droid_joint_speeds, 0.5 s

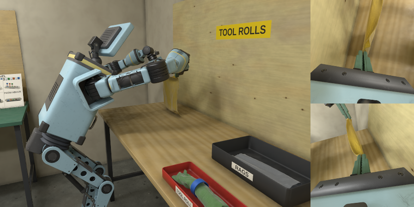R joints 141 41 -97 83 133 -53 -47, 631 -113 290, 26 75 -60, 96 -22 14, 2. L joints 125 33 -66 77 99 -80 -54, 648 132 275, 28 -54 -79, -93 4 -36, 2. Torso joints 347. Base. Camera -194 -1521 501, 41 88 -24, 90 -43 -2

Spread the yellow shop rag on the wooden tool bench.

[0.01, 0.29, -0.09, 0.65, -0.14, 0.16, -0.09, 1.00, -0.08, 0.25, -0.08, 0.62, 0.05, -0.07, 0.46, 1.00, -0.001, 0.000, 0.000, 0.000]
